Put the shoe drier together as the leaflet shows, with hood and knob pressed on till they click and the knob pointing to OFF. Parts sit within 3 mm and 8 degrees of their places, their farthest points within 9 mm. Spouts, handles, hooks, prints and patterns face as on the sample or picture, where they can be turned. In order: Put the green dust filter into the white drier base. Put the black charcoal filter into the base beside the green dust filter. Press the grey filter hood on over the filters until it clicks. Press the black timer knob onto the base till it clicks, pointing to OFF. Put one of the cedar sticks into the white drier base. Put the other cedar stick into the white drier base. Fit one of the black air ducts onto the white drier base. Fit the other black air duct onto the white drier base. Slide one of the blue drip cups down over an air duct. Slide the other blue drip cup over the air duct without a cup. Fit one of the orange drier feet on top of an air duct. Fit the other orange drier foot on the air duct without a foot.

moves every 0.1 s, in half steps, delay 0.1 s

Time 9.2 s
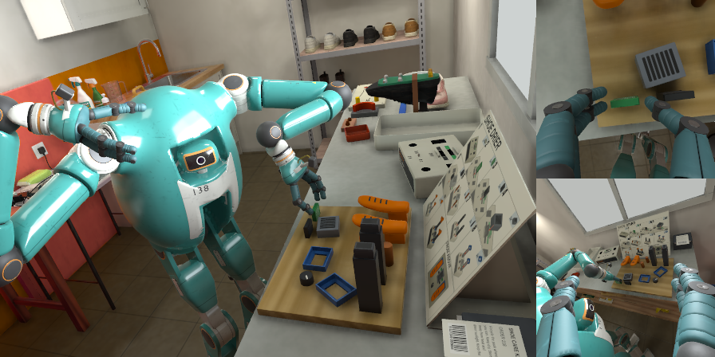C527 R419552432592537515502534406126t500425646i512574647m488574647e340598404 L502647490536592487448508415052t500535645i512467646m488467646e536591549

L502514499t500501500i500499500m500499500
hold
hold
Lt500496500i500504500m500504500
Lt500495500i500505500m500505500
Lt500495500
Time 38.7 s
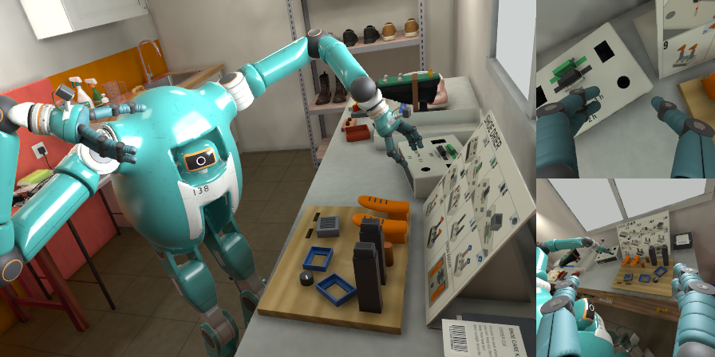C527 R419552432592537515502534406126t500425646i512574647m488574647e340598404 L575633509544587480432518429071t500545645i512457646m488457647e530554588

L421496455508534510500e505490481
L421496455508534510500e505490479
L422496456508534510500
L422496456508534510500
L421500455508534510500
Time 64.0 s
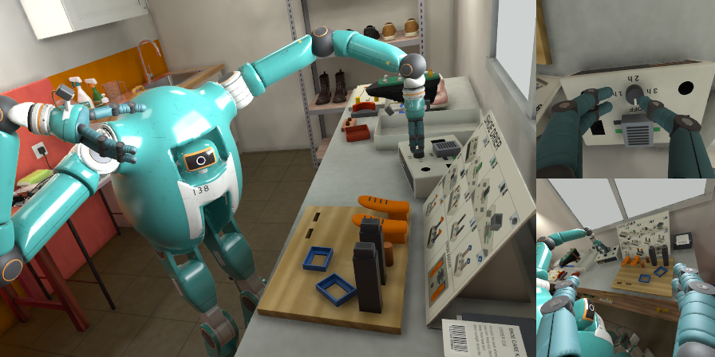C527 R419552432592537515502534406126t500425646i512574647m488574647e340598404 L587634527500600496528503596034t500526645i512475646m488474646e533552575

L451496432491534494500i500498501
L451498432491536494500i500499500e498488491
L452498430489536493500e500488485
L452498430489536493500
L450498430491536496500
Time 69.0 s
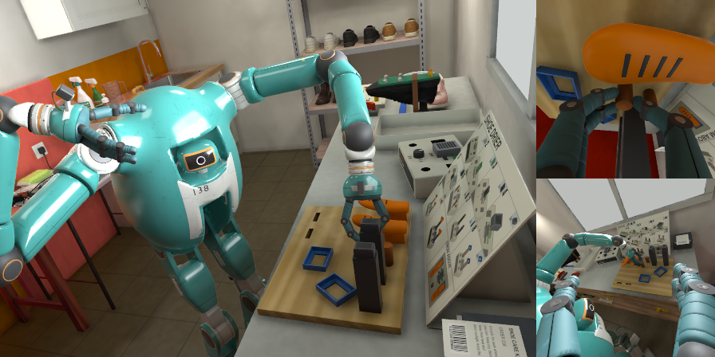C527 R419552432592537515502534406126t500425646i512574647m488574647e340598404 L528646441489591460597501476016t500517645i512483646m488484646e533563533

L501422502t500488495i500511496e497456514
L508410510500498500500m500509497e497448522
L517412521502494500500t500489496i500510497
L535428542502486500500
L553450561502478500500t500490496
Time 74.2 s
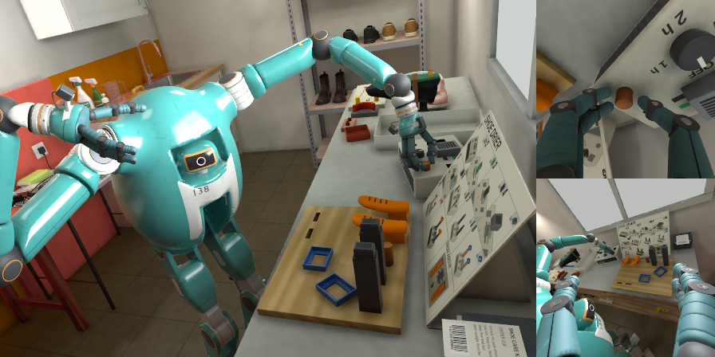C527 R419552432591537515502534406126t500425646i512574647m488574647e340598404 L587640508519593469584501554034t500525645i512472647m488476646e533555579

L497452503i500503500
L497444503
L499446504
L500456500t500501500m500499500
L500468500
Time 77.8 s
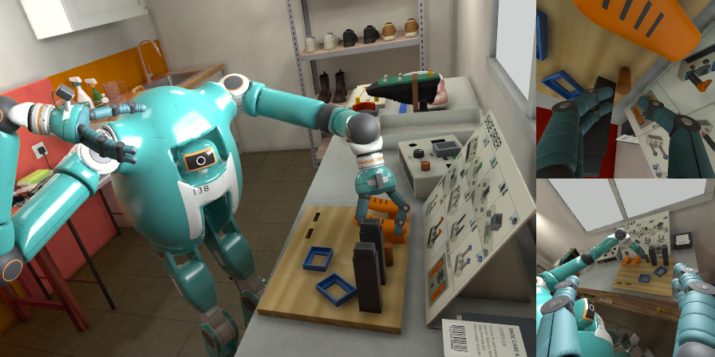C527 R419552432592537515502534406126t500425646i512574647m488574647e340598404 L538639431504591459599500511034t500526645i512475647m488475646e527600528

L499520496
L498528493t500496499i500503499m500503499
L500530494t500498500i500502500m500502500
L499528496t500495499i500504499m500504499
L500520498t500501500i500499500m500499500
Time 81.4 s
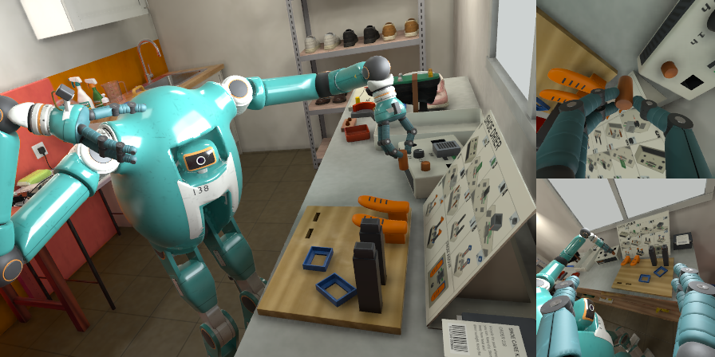C527 R419552432592537515502534406126t500425646i512574647m488574647e340598404 L568623498513592463594500535016t500517645i512484646m488483646e532589588

L545498598502490500500
L543498598502490500500
L543498598502488500500
L543500598502488500500
L543504598502490500500
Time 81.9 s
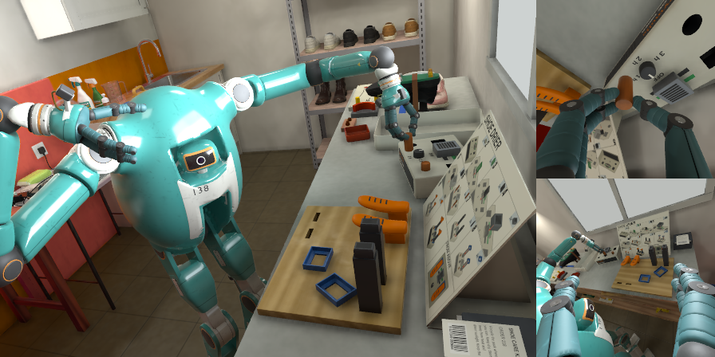C527 R419552432592537515502534406126t500425646i512574647m488574647e340598404 L582623527517592466589500546016t500517645i512484646m488483646e525580604

L542510595500490500500e480492530
L537520584500490500500
L530532567502492500500
L519534540
L508532517
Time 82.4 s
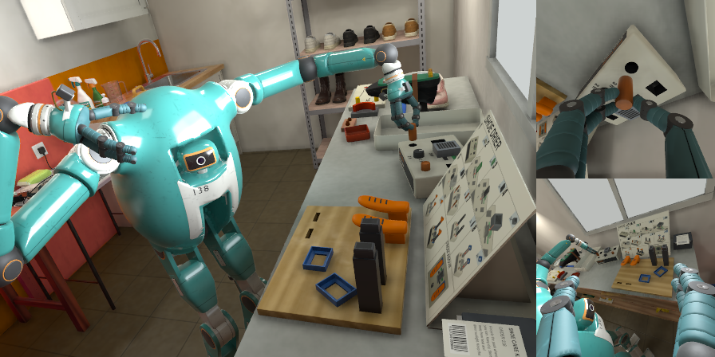C527 R419552432592537515502534406126t500425646i512574647m488574647e340598404 L592627551520593468585500553016t500517645i512484646m488483646e520578612

L501520504
hold
hold
hold
hold
L499498498501500504500
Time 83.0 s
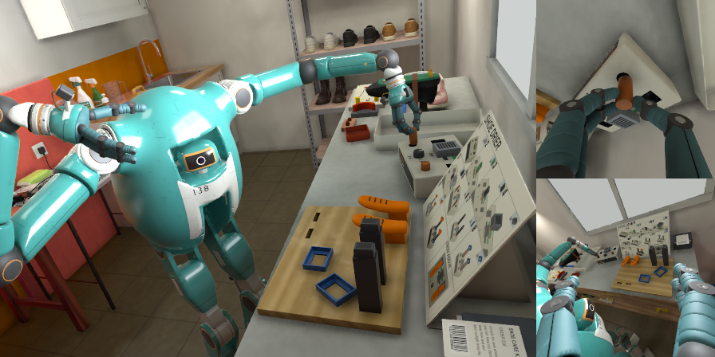C527 R419552432592537515502534406126t500425646i512574647m488574647e340598404 L593631553520593469584500553016t500517645i512484646m488483646e519580612

L497498495502500507500
L499506496
L499514498501500502500
L500518500
L500520500
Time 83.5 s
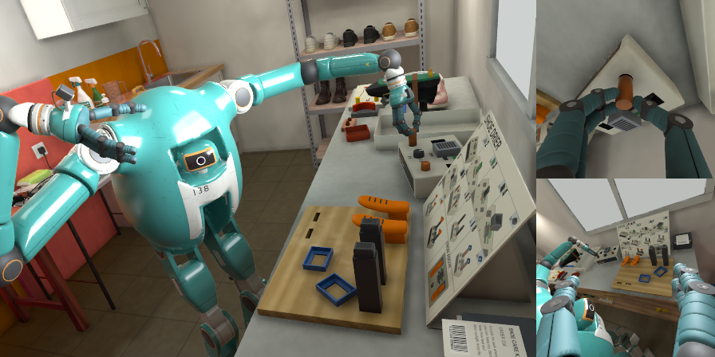C527 R419552432592537515502534406126t500425646i512574647m488574647e340598404 L593632552517594470584502554016t500517645i512484646m488483646e521580610

L500524500
L500526500
L500526500
L500524500
L500514500
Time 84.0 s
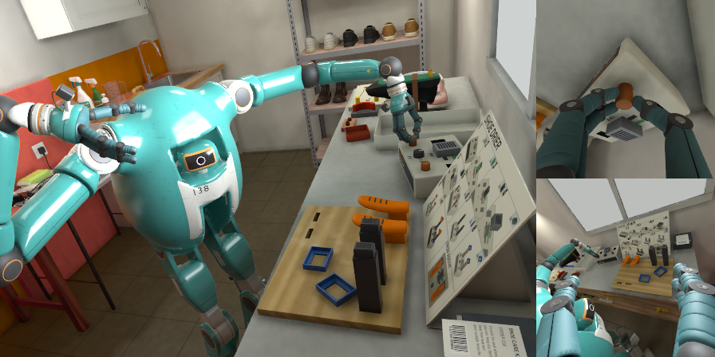C527 R419552432592537515502534406126t500425646i512574647m488574647e340598404 L593639552516594470584502553016t500517645i512484646m488483646e520584610

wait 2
Lt500493497i500505498m500506498
Lt500497499i500502499m500502499
Lt500501500i500499500m500499500
Lt500502500i500498500m500498500
Lt500503500i500497500m500497500
Lt500504500i500496500m500496500
Lt500505500i500495500m500495500
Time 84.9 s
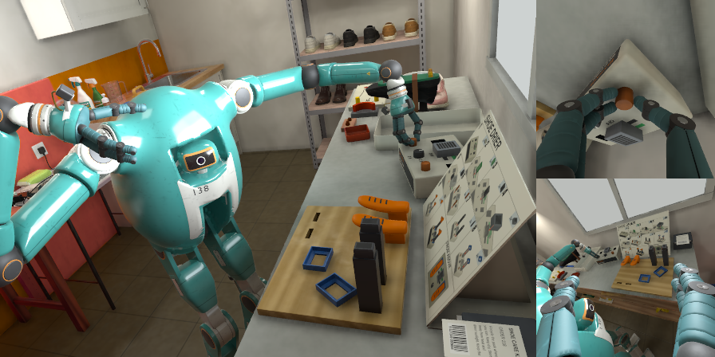C527 R419552432592537515502534406126t500425646i512574647m488574647e340598404 L593641552516594470584502553022t500520645i512481646m488480646e520584610

hold
Lt500503500
Lt500502501i500498501
L500498500
L500484502
L497468503
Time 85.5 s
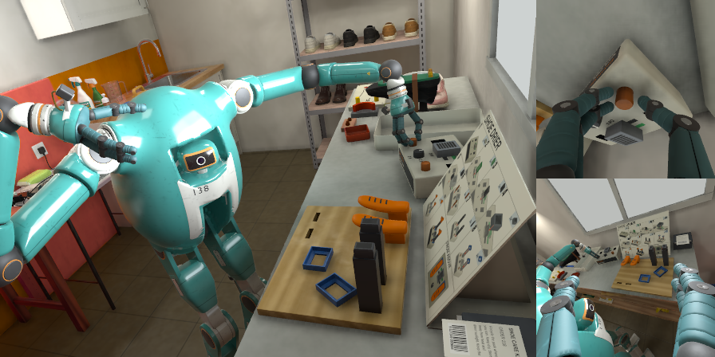C527 R419552432592537515502534406126t500425646i512574647m488574647e340598404 L593640552516594470584502554033t500526646i512475647m488476646e520584610

L497450505
L497442503
L500450502
L500466500500508498500
L500484500507542487500
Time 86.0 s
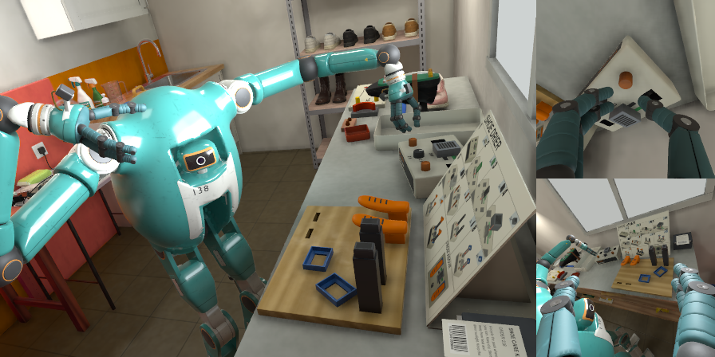C527 R419552432592537515502534406126t500425646i512574647m488574647e340598404 L592627553517594470585502553033t500526646i512475647m488476646e520577611

L500496500515580475500e503508497
L500500500519598468500
L500500500517602465500
L500500500517602465500
L500500500519602468500
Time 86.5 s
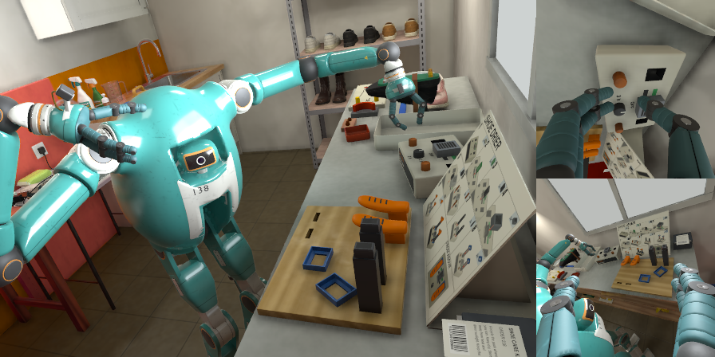C527 R419552432592537515502534406126t500425646i512574647m488574647e340598404 L592626553517594470595476478033t500526646i512475647m488476646e520578611

L500500500519602468500
L499500498519596468500t500504500i500496500m500496501e500510500
L492498483512564476500t500505500i500495500m500494501
L482496466507528489500m500495500
L472492448506512493500
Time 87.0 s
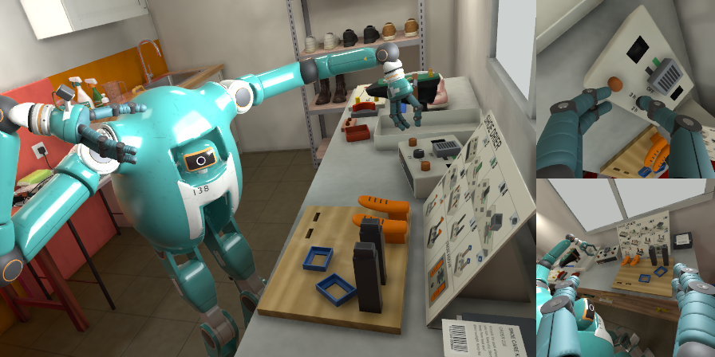C527 R419552432591537515502534406126t500425646i512574647m488574647e340598404 L591626551517594470545466418040t500529646i512472647m488472647e520580611

L464492431506510491500
L455490418507512489500
L450490411507514489500
L451488409507514489500
L449490407507514487500e529524452
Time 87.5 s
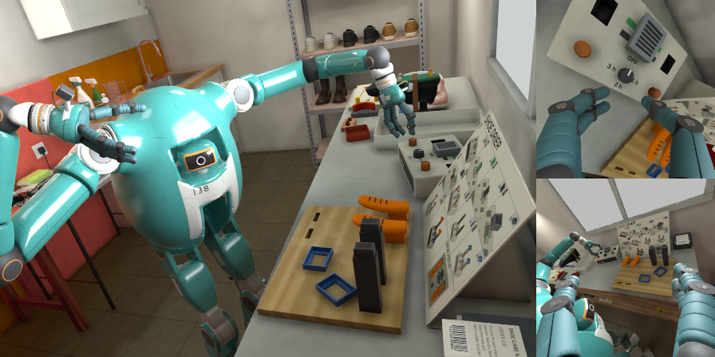C527 R419552432592537515502534406126t500425646i512574647m488574647e340598404 L580624531522594474532468411043t500531646i512470647m488471647e523578607

L448490404507516487500
L449490407509516490500
L449488407509514490500
L449488407507514487500
L447490406507516487500
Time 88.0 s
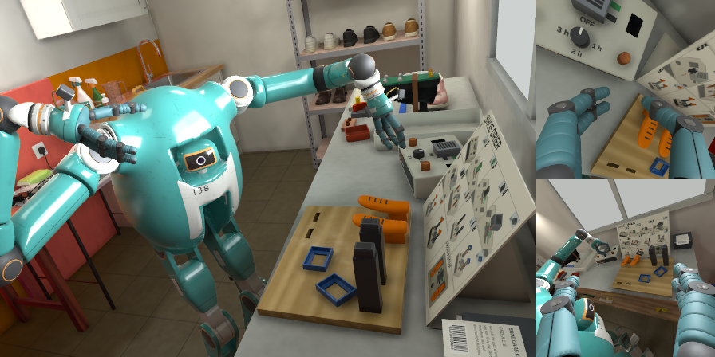C527 R419552432591537515502534406126t500425646i512574647m488574647e340598404 L568621508529593478518472406043t500531646i512470647m488471647e531584590

L449490407507516489500
L449490407507516489500
L447490406509514488500
L447488406509514488500
L447488406507516489500e502482402
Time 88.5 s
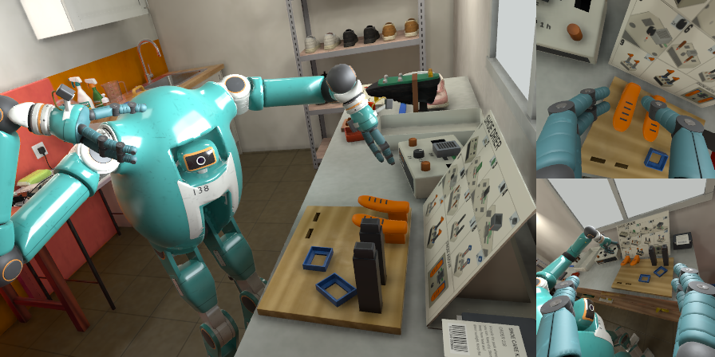C527 R419552432591537515502534406126t500425646i512574647m488574647e340598404 L552618480537591480499479402043t500531646i512470647m488470647e537588565

L449490409507516489500e499466407
L449490409507514487500e491464405
L449488409507514487500e481472402
L449488407507516489500e475462405
L447492406509516490500e468466405
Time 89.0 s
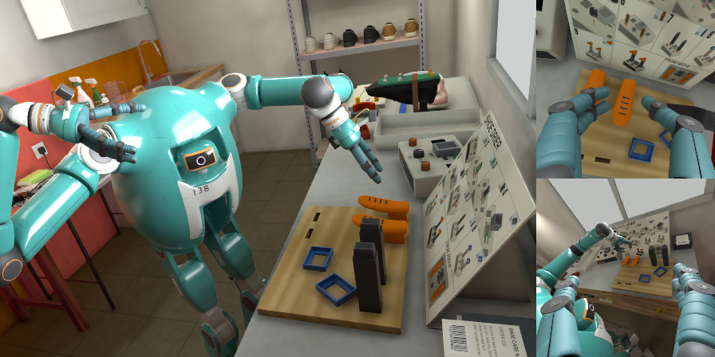C527 R419552432592537515502534406126t500425646i512574647m488574647e340597404 L538615455544588481484487402043t500531646i512470647m488470647e535581538

L449490407507516487500
L449492409507516487500
L448490411507514489500
L453496418507514489500
L460502428504512491500
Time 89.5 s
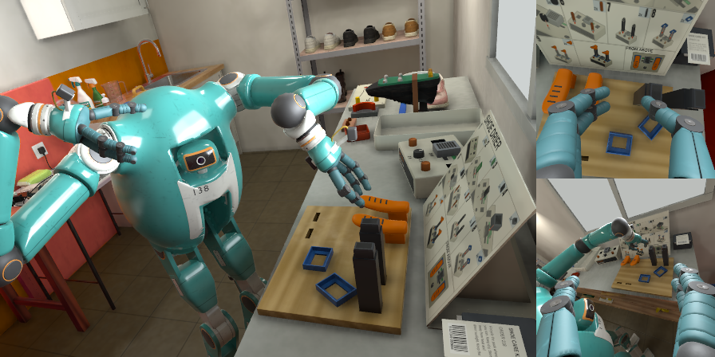C527 R419552432591537515502534406126t500425646i512574647m488574647e340598404 L525612430551584481470497405043t500531646i512470647m488470647e523574512

L473510452503508495500
L484514473501504496500
L495510488
L499504496500502500500
hold
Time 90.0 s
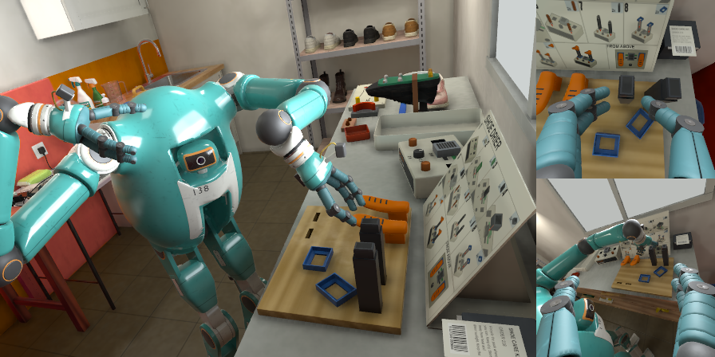C527 R419552432591537515502534406126t500425646i512574647m488574647e340598404 L520614421554582481465501406043t500531646i512470647m488470647e514574502

hold
hold
L506514500t500497500i500502500m500501500
L514526495t500493498i500505499m500505499
L517534492t500497499i500503499m500502500
L517534492t500501500i500501500
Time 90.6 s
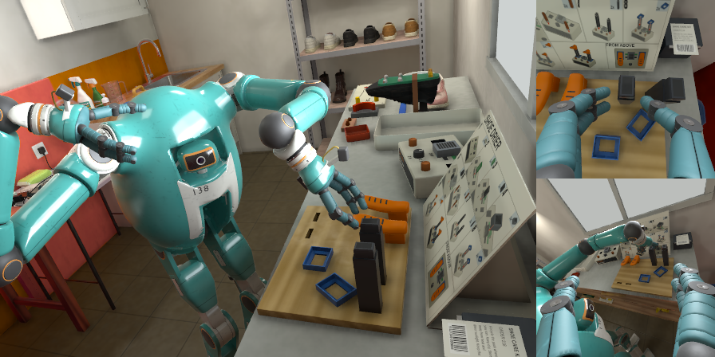C527 R419552432592537515502534406126t500425646i512574647m488574647e340598404 L521616420553582481464501407041t500529646i512471647m488471647e514575502

L516536494
L518536494
L516532494498502500500
L512528493
L507514496
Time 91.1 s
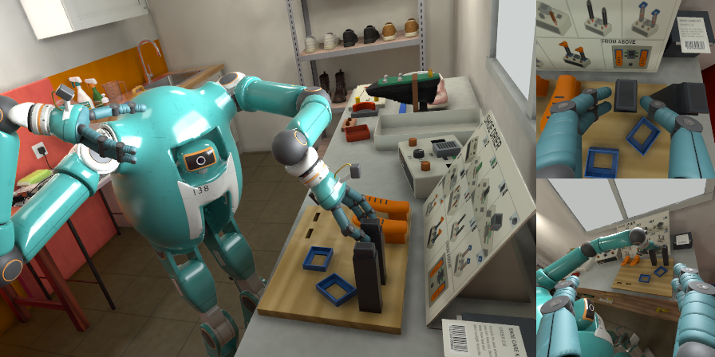C527 R419552432592537515502534406126t500425646i512574647m488574647e340598404 L526627418553582480463501407039t500529645i512473647m488473646e514580502

hold
L500500500
Lt500492500i500509500m500508500
Lt500497500i500502500m500502500
Lt500488497i500510498m500509498
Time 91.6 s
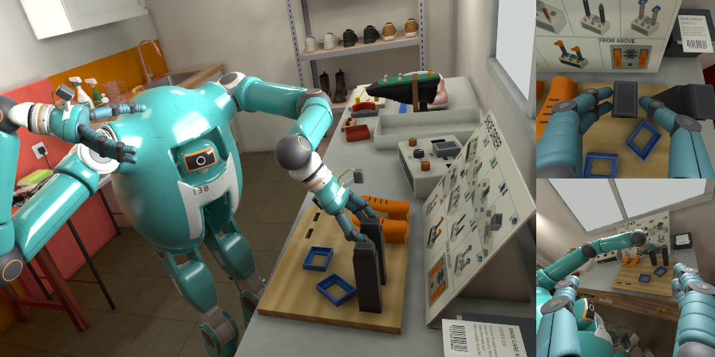C527 R419552432592537515502534406126t500425646i512574647m488574647e340598404 L527629418553582479463501407032t500525645i512476647m488476647e514580502

Lt500495500i500505500m500505500
Lt500501500i500501500
Lt500492497i500507498m500506498
Lt500480491i500515494m500514494
Lt500471486i500521491m500520492
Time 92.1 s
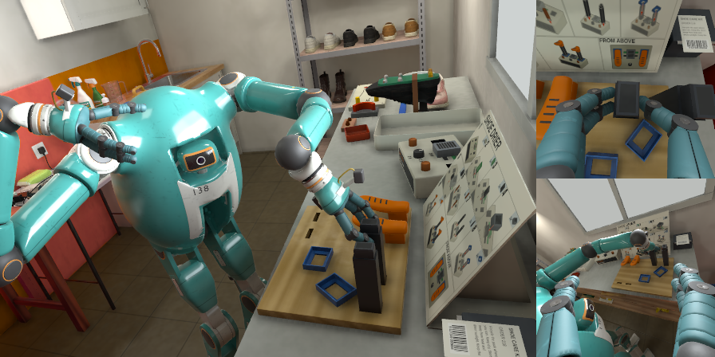C527 R419552432592537515502534406126t500425646i512574647m488574647e340598404 L527629418553582480463501407026t500523645i512479646m488479646e514580502

L500492500
L500476500i500521492
L500462500t500473488m500520492
L498452500
L501440504
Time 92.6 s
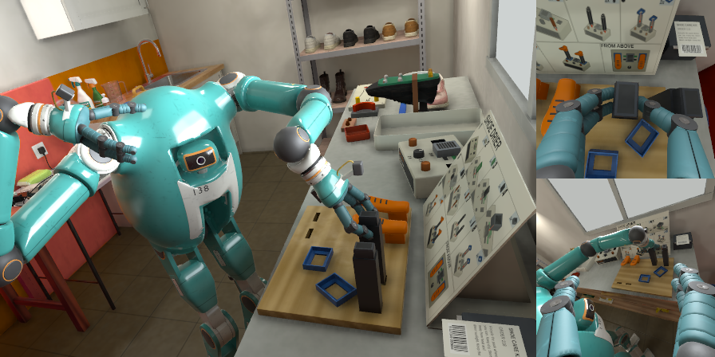C527 R419552432592537515502534406126t500425646i512574647m488574647e340598404 L527623418553582479463501407024t500521644i512480646m488479646e514578502

L504420507
L518418527
L534432554500498500500
L549452576500496498500e550486562
L557472586502494500500e552498571
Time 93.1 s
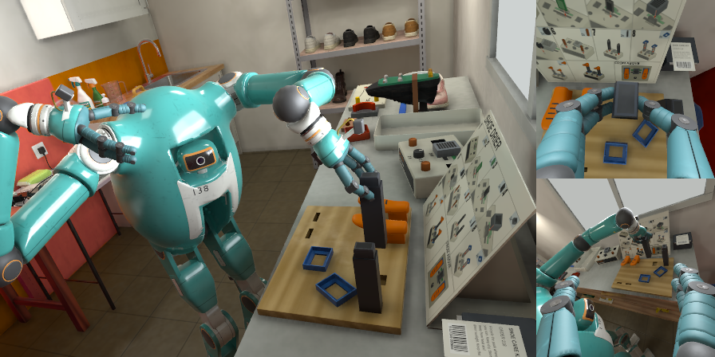C527 R419552432592537515502534406126t500425646i512574647m488574647e340598404 L532604426554582480464501407024t500521644i512480646m488479646e519568507

L560484589502494500500
L560490589500494500500
L558494591500494500500
L558496591500494500500
L560494589
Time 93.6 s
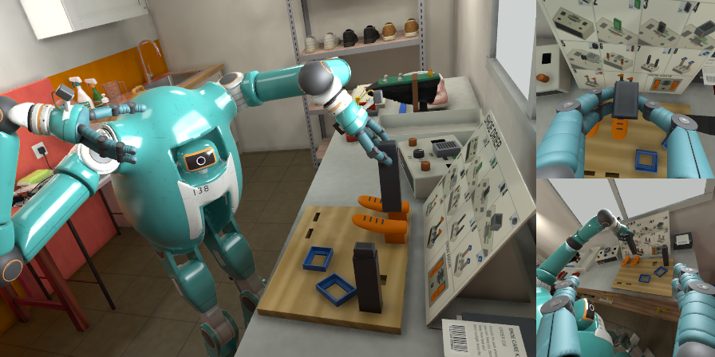C527 R419552432592537515502534406126t500425646i512574647m488574647e340598404 L547601450555582483469501405024t500521644i512480646m488479646e532568529

L560492589502496500500
L558494589502494500500
L558496591500494500500
L559494591500494500500
L559492591500494500500
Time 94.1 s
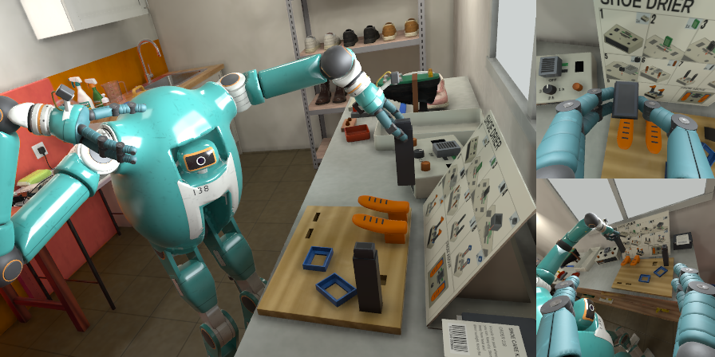C527 R419552432592537515502534406126t500425646i512574647m488574647e340598404 L563599475555582485473501404024t500521644i512480646m488479646e537567553

L559492591500494500500
L558494591502494500500
L558494591
L559494591500496500500
L559494591500494500500
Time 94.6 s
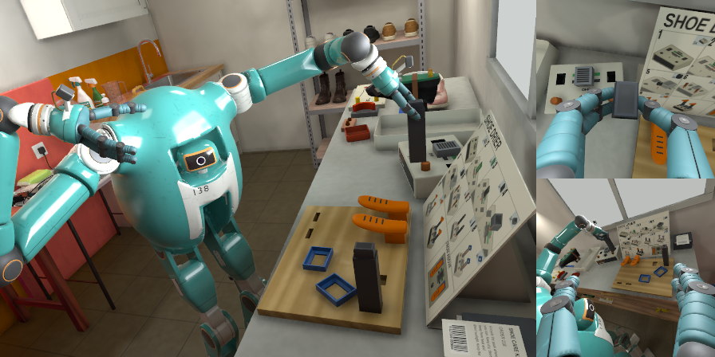C527 R419552432592537515502534406126t500425646i512574647m488574647e340598404 L578598497556582488477502403024t500521644i512480646m488479646e535564576

L558494589500494500500
L558494589500494498500
L558492591
L558494591500496500500
L558496591500494500500
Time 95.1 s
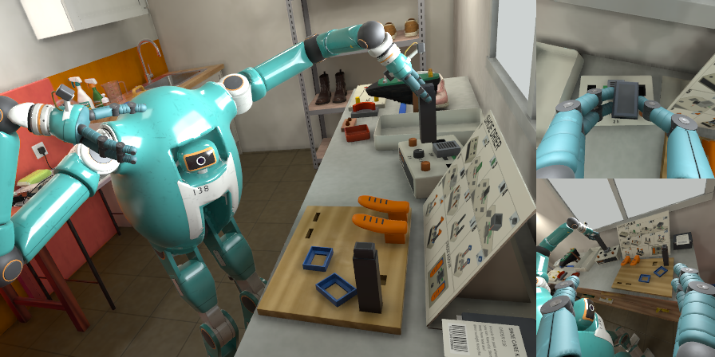C527 R419552432592537515502534406126t500425646i512574647m488574647e340598404 L595596524557582491482502402024t500521644i512480646m488479646e529559593

L558504589500494500500
L558516589500494500500
L549534576
L535552556
L521554532500498498500
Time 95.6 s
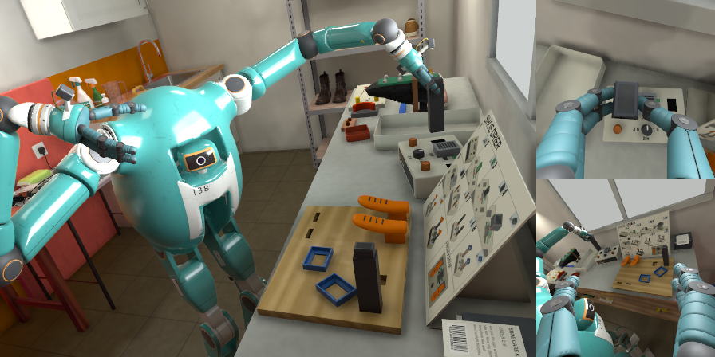C527 R419552432592537515502534406126t500425646i512574647m488574647e340598404 L610600547557582493486501401024t500521644i512480646m488479646e523556602

L509546513
L501528502
hold
L500502500
hold
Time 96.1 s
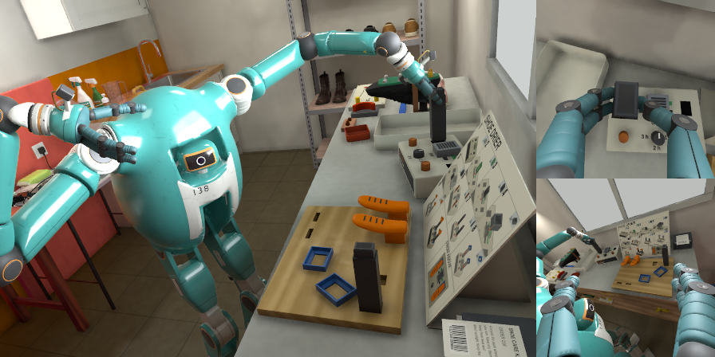C527 R419552432592537515502534406126t500425646i512574647m488574647e340598404 L612609550557582494487502401024t500521644i512480646m488479646e523557603

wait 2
L500504498500498502500
L501510496
L501514496500498502500
L500514500
L500516500
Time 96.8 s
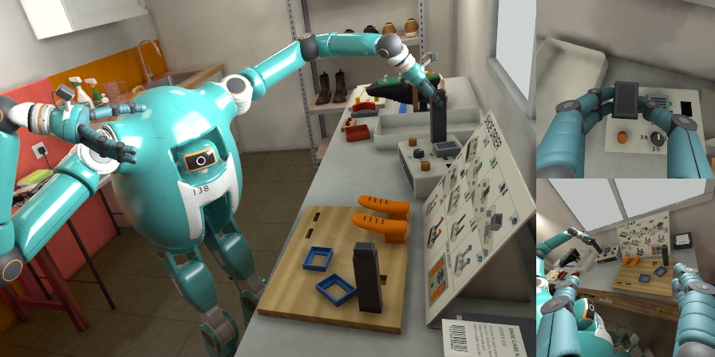C527 R419552432592537515502534406126t500425646i512574647m488574647e340598404 L612611549556582494488501401024t500521644i512480646m488479646e524558602

L500524500
L500534500
L500542500
L500552500
L500560498
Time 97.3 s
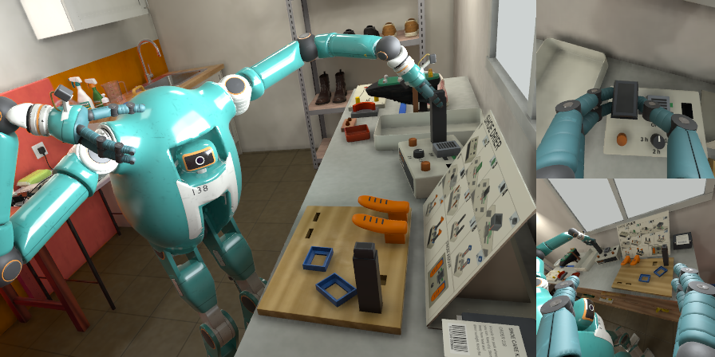C527 R419552432592537515502534406126t500425646i512574647m488574647e340598405 L612611549558581494489501401024t500520644i512479646m488479645e523558603

L499564498
L501554496
L502542499
L500536498
L500524498
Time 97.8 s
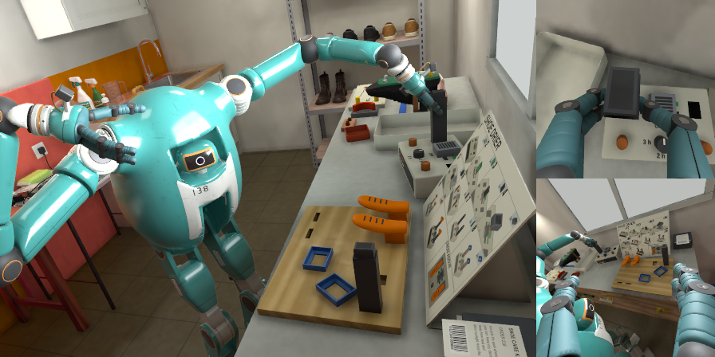C527 R419552432592537515502534406126t500425646i512574647m488574647e340598404 L612618549558582494489501401024t500519643i512478646m488478645e524560602

L503512497
L503510497
hold
hold
hold
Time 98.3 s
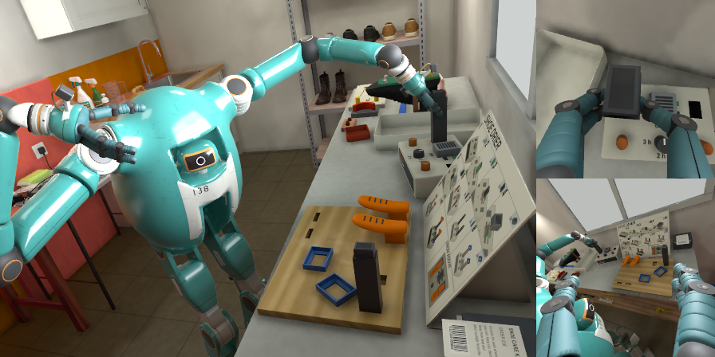C527 R419552432592537515502534406126t500425646i512574647m488574647e340598404 L612618549557582495489501401024t500519643i512479646m488479645e524560602

hold
L500504498
L500498498
L500494498502498499500
L499490498505498497500
L495492497505498497500
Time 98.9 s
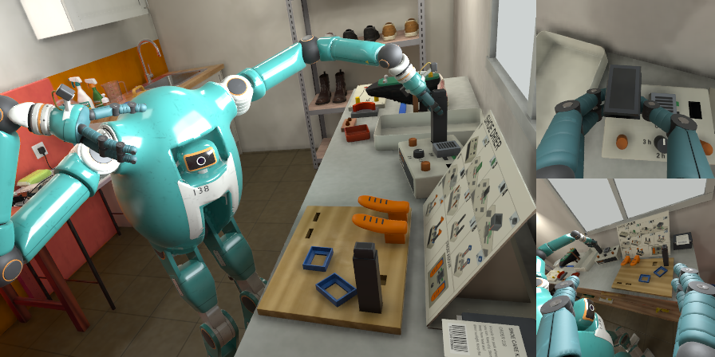C527 R419552432592537515502534406126t500425646i512574647m488574647e340598404 L612617549557582496490502401024t500520644i512479646m488479645e524560602

L496498499505498497500
L498502500
hold
hold
hold
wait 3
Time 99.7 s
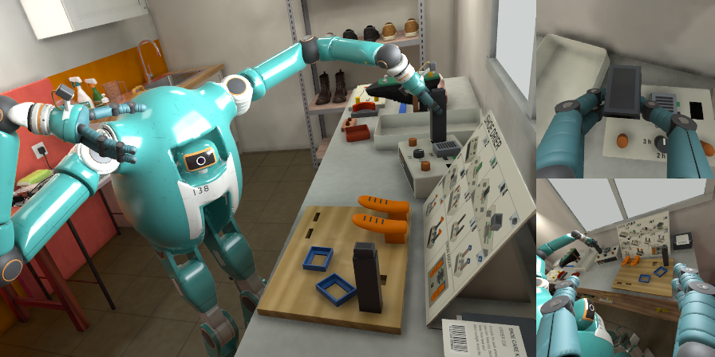C527 R419552432592537515502534406126t500425646i512574647m488574647e340598404 L611617549558581499490505401024t500520644i512479646m488479645e524560602

L500502500
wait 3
L500506502
L500508502
L500510502
L500510500
L500512500
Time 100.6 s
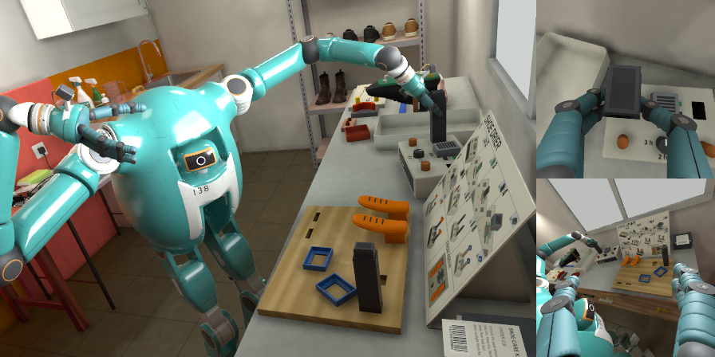C527 R419552432592537515502534406126t500425646i512574647m488574647e340598404 L611619549558581499490505401024t500520644i512479646m488479645e524560602

L500510500
hold
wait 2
L500502502
L500494502
L502488500500502500500
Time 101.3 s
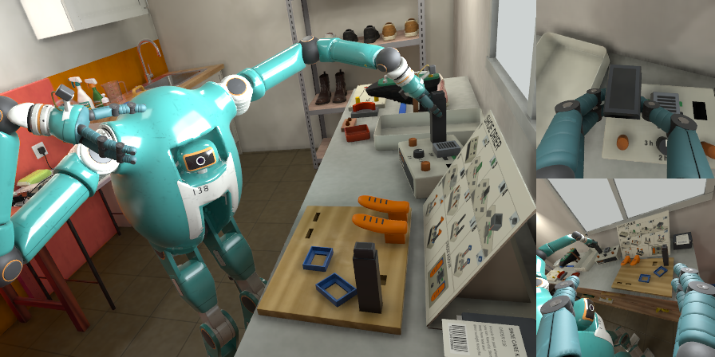C527 R419552432592537515502534406126t500425646i512574647m488574647e340598404 L611619549559581499490505401024t500520644i512479646m488479645e524561602

L502484500
L500486500
L498496500
hold
hold
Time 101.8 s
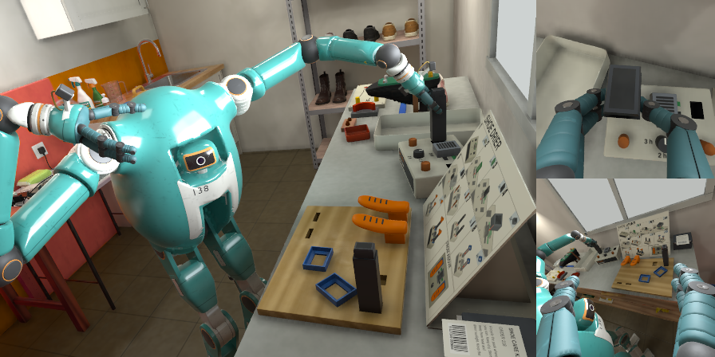C527 R419552432592537515502534406126t500425646i512574647m488574647e340598404 L611616549559581498490505401024t500520644i512479646m488478645e524560602

hold
hold
L500506500500498500500
L500514500
L500518500
L500516500
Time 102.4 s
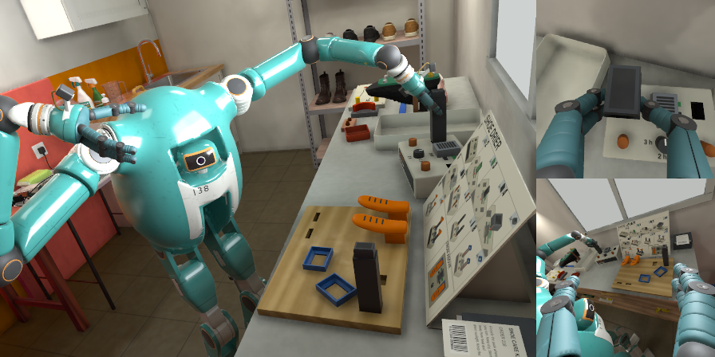C527 R419552432592537515502534406126t500425646i512574647m488574647e340598404 L611618549559581499490505401024t500520644i512479646m488478645e524560602

L500514500
L500518500e503498495
L500520500
hold
hold
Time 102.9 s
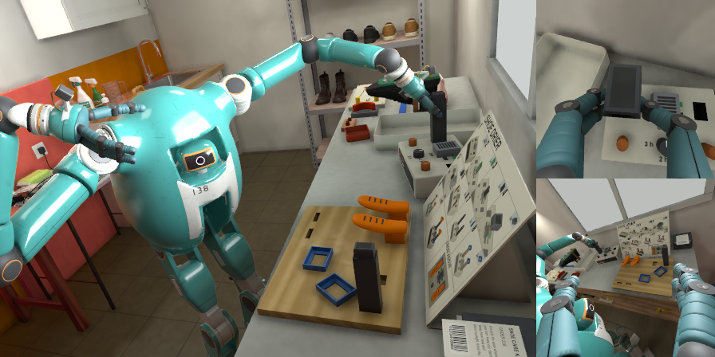C527 R419552432592537515502534406126t500425646i512574647m488574647e340598404 L611619549559580498490505401024t500519644i512479646m488478645e524560602

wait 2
L500520500
L500528500
L500532500
L500534502
hold
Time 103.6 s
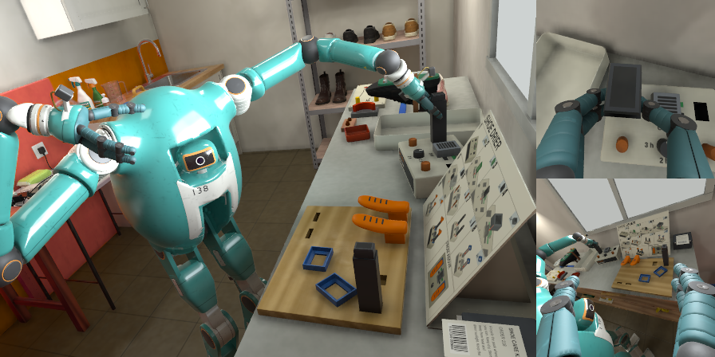C527 R419552432592537515502534406126t500425646i512574647m488574647e340598404 L611620549560580498490505401024t500519644i512479646m488478645e525560602

hold
L502526500
hold
hold
L500530502
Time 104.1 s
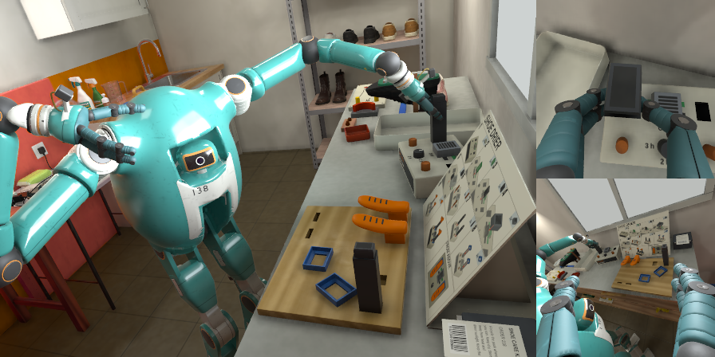C527 R419552432592537515502534406126t500425646i512574647m488574647e340598404 L611621549560580498490505401024t500519644i512479646m488478645e525561602

L500536502
L501538502
L502536500
L500532500
L500528502
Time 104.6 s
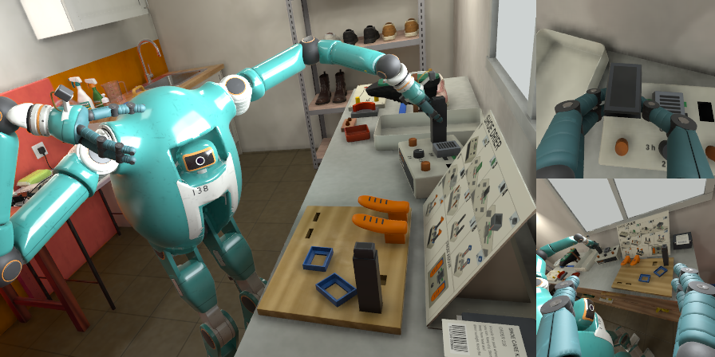C527 R419552432592537515502534406126t500425646i512574647m488574647e340598404 L611624549560580498490505401024t500519644i512479646m488478645e525561601

hold
hold
L501530502
L501536502
L500540500
L500538500
